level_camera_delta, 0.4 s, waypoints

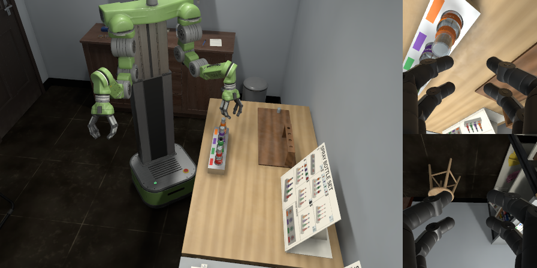R -420 965 1120, -2 87 -50, 100 0 -4, 40, tips 18 -28 146, 18 28 147, -18 28 146, -18 -28 146. L 188 1081 1445, 12 96 -24, 89 1 47, 38, tips 19 27 146, 18 -27 147, -18 -27 147, -18 26 147. Base. Camera 1254, 1 65 76, 100 -2 0

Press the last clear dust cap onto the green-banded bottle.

R501500500500500500501i500500500m500500500r500500500 L654515561500463501501t500500501i500500500m500500500r500501500 B500500500
